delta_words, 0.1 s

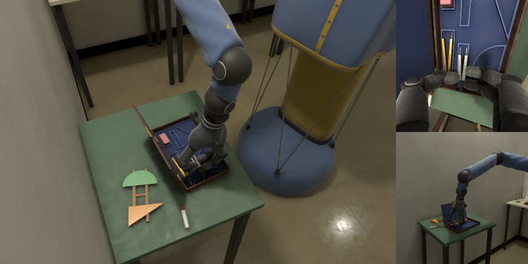R 17 816 520, -18 98 -10, 85 21 48, 9, tips 0 -17 158, 15 15 159, -15 15 159. Camera 844, 2 78 62, 100 -2 0

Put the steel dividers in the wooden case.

R left 1 down 1 tipaway 0 close 9t500510494i500492496m500491496
